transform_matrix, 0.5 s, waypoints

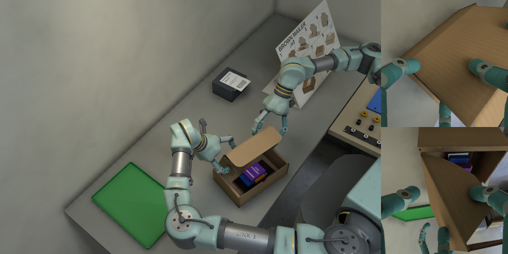R 480 -68 167, -1 56 -83, -79 50 35, 73, tips 0 -44 146, 39 24 147, -39 21 146. L 510 105 166, -20 -52 -83, -15 -82 55, 73, tips 0 44 146, 38 -22 147, -39 -22 146. Base. Camera 19 625 1208, 50 -39 -77, -69 -72 -8
right matrix: -0.615 -0.788 -0.014 0.480 -0.659 0.505 0.557 -0.068 -0.432 0.352 -0.830 0.167; gripper: 0.073; thumb: 0.000 -0.044 0.146; index: 0.039 0.024 0.147; middle: -0.039 0.021 0.146
left matrix: 0.968 -0.148 -0.202 0.510 -0.234 -0.825 -0.515 0.105 -0.091 0.546 -0.833 0.166; gripper: 0.073; thumb: 0.000 0.044 0.146; index: 0.038 -0.022 0.147; middle: -0.039 -0.022 0.146
base: 0.000 0.000 0.000

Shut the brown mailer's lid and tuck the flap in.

right matrix: -0.445 -0.895 -0.011 0.449 -0.766 0.374 0.523 -0.061 -0.464 0.241 -0.852 0.137; gripper: 0.071; index: 0.036 0.023 0.146; middle: -0.038 0.023 0.147
left matrix: 0.919 -0.347 -0.186 0.477 -0.393 -0.780 -0.487 0.109 0.024 0.520 -0.854 0.135; gripper: 0.072; index: 0.039 -0.022 0.146; middle: -0.038 -0.021 0.147
